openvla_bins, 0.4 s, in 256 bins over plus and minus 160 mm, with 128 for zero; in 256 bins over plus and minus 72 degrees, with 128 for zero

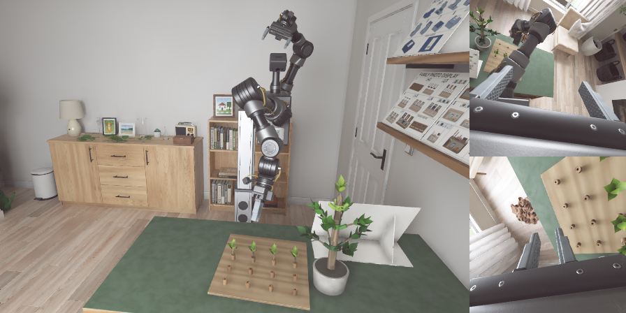R 80 235 1117, -27 95 -14, 33 23 92, 26. L 201 -579 1471, -41 77 -50, -91 -41 11, 110. Base. Camera 1627, 1 -96 -29

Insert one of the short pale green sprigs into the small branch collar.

119 158 203 135 84 146 60 128 128 128 128 128 128 255 128 128 128
